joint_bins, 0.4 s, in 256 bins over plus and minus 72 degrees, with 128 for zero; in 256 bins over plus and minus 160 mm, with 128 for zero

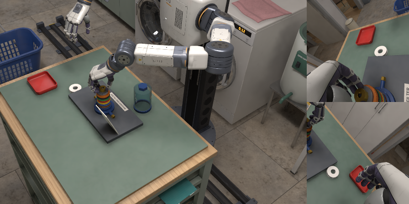R joints 94 45 -73 111 -107 82 -134, 545 -124 1118, 0 0 -100, 94 34 0, 67, tips 15 6 124, 21 88 125, 4 88 125, -12 89 122, -28 91 109. L joints 110 46 -107 93 106 -50 -5, 607 156 1057, 0 1 -100, -66 75 1, 21, tips 14 -29 124, 21 -65 125, 4 -64 125, -13 -59 121, -27 -61 109. Torso joints 688. Base. Camera 1100 1122 2024, -44 -57 -70, -81 59 3

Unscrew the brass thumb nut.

128 128 128 128 128 128 128 180 128 128 128 128 128 128 128 128 128 128 128 128 128 128 128 146 118 107 143 87 122 226 16 128 128 128 128 128 128 128 128 128 128 128 128 128 128 128 128 128 128 128
